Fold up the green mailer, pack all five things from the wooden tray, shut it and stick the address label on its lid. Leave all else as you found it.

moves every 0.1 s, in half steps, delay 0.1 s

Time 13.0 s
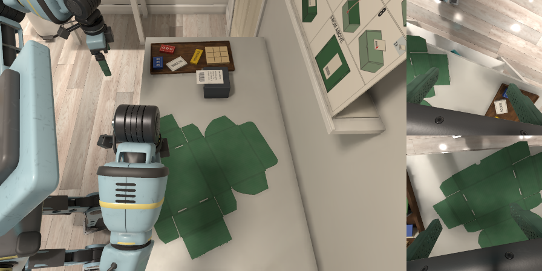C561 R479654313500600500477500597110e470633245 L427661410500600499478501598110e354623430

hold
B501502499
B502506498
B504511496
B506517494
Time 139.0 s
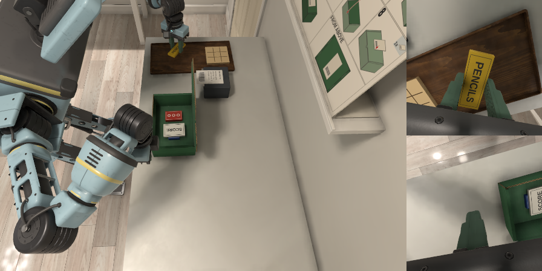C561 R467687334500600500496500600000e423653274 L476705474501600500415501552034e425648533

L500488392500530502500e559482434
L502490390500528500500
L504490391500528500500
L504492391498528500500
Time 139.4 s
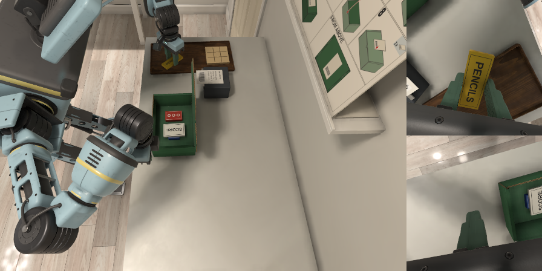C561 R467687334500600500496500600000e423653274 L474702451499600500429499570034e437645519

L505494395498530500500
L505494397500534498500e539494415
L508498403500538498500e533496417
L510500411500538500500e528500420
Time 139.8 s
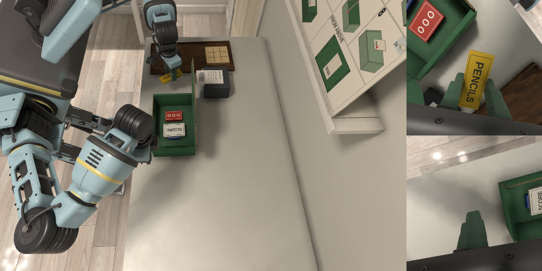C561 R467687334500600500496500600000e423653274 L475701429499600500447500585034e447644501

L511502417500536500500e522502423
L511502419500538498500
L509504429500538498500
L507510442500534500500
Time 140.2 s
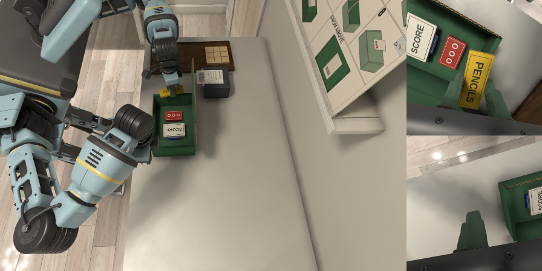C561 R467687334500600500496500600000e423652274 L477701410499600500473499596034e452644483

L507538452498524500500
L507568462498512500500
L504576479
L501568492
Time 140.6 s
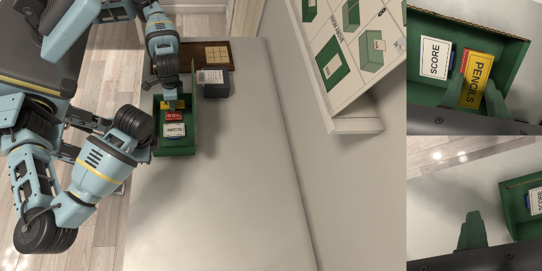C561 R467687334500600500496500600000e423652274 L478709399499600500491500600034e454650472

L500552500500500498500
L500538500500500498510
L500520500500500500509
hold
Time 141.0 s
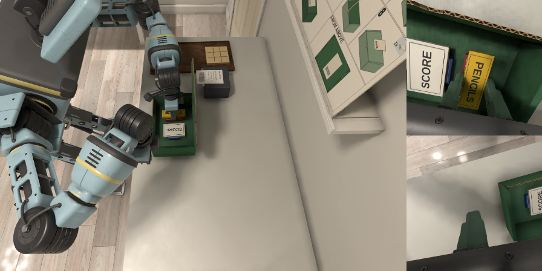C561 R467687334500600500496500600000e423652274 L478720398500600500491500600038e455656471

hold
L500500500
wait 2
L500466500
L498432502
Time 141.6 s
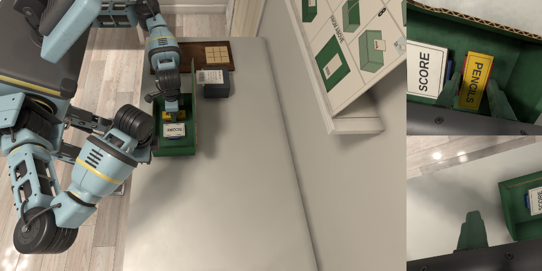C561 R467687334500600500496500600000e423652274 L478722398499600500491500600043e455657471

Re500502500 L498410511e494446509
L496410523500500500517
L492436556
L488470590
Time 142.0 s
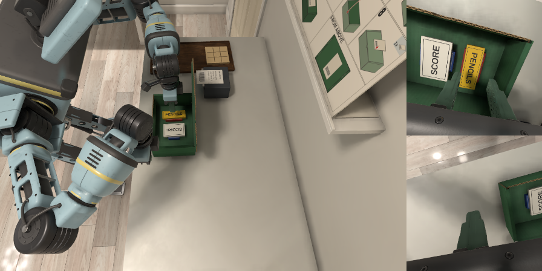C561 R467687334500600500496500600000e423653274 L478705400500600500491500600049e453647474

L487494608
L488498610
L487500608e467498598
L489502608e461498595
